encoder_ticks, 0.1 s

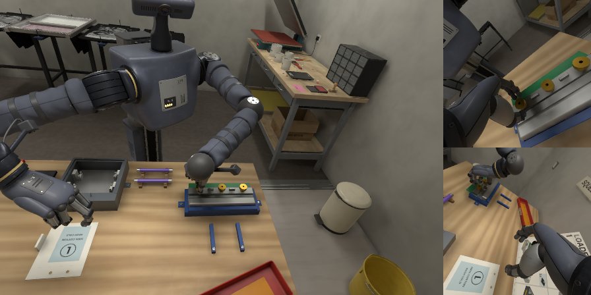R joints 122 115 -99 118 107 -82 -32, 326 -463 200, 0 0 -100, 80 60 1, 62, tips 15 8 125, 24 86 125, 6 86 125, -10 40 66, -22 39 60. L joints 84 -14 -96 67 110 -112 -137, 379 -96 69, -1 0 -100, 74 -67 0, 31, tips 15 -24 124, 24 -69 125, 7 -70 125, -10 -43 56, -22 -41 51. Torso joints 698. Base. Camera 733 -495 670, -46 64 -61, 74 66 13
3434,3362,919,3386,3270,1115,1688,62,15,8,125,24,86,125,6,86,125,-10,40,66,-22,39,60,2998,1885,953,2807,3305,776,484,31,15,-24,124,24,-69,125,7,-70,125,-10,-43,56,-22,-41,51,698,0,0,2048

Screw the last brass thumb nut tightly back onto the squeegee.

3435,3361,922,3387,3271,1112,1690,63,15,8,125,24,86,125,6,86,125,-10,40,65,-21,39,60,2981,1964,990,2840,3378,891,748,34,15,-23,124,24,-71,125,7,-70,125,-10,-41,63,-21,-39,56,697,0,0,2048
